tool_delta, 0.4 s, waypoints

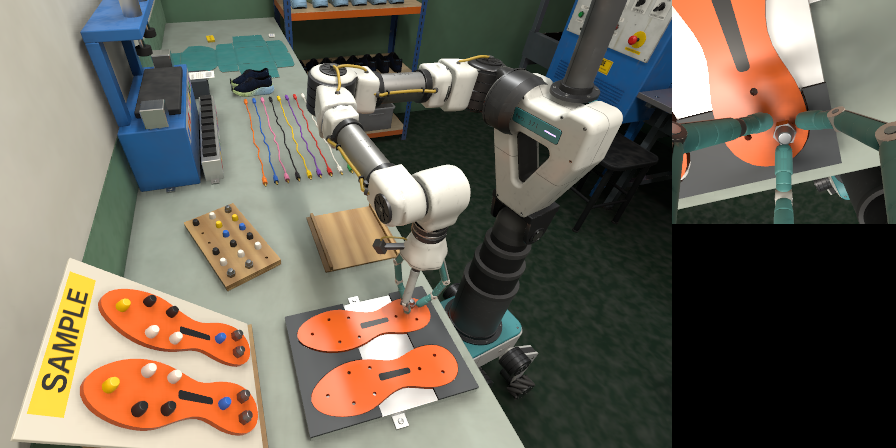R 168 653 474, 0 100 0, 48 0 88, 23, tips 0 -17 200, 16 9 200, -15 9 200. Base. Camera 1529, 1 67 74, 100 -2 0

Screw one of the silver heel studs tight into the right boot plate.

R500501500500500383499t500501500i500500500m500499500 B500500500
